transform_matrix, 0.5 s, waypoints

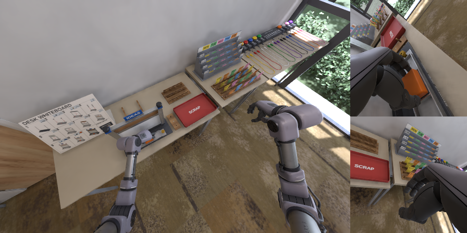R 501 -400 347, 0 0 -100, 100 0 0, 33, tips 15 23 124, 23 70 125, 5 71 125, -11 40 66, -27 37 59. L 462 196 53, 21 11 -97, -50 86 -1, 54, tips 15 -13 124, 24 -82 125, 5 -82 125, -12 -43 55, -28 -40 51. Base. Head 0 63. Camera 223 0 885, 45 0 -89, 0 -100 0
right matrix: -0.001 1.000 0.001 0.501 1.000 0.001 0.000 -0.400 0.000 0.001 -1.000 0.347; gripper: 0.033; thumb: 0.015 0.023 0.124; index: 0.023 0.070 0.125; middle: 0.005 0.071 0.125; ring: -0.011 0.040 0.066; little: -0.027 0.037 0.059
left matrix: -0.839 -0.503 0.205 0.462 -0.492 0.864 0.106 0.196 -0.231 -0.012 -0.973 0.053; gripper: 0.054; thumb: 0.015 -0.013 0.124; index: 0.024 -0.082 0.125; middle: 0.005 -0.082 0.125; ring: -0.012 -0.043 0.055; little: -0.028 -0.040 0.051
base: 0.000 0.000 0.000
head: 0.000 1.100

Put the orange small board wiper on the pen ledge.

right matrix: -0.001 1.000 -0.001 0.500 1.000 0.001 -0.002 -0.400 -0.002 -0.001 -1.000 0.346; thumb: 0.015 0.021 0.124; index: 0.023 0.072 0.125; little: -0.027 0.038 0.059
left matrix: -0.839 -0.508 0.197 0.462 -0.494 0.861 0.117 0.196 -0.229 0.000 -0.973 0.047; thumb: 0.015 -0.012 0.124; index: 0.024 -0.083 0.125; middle: 0.005 -0.083 0.125; little: -0.027 -0.040 0.051
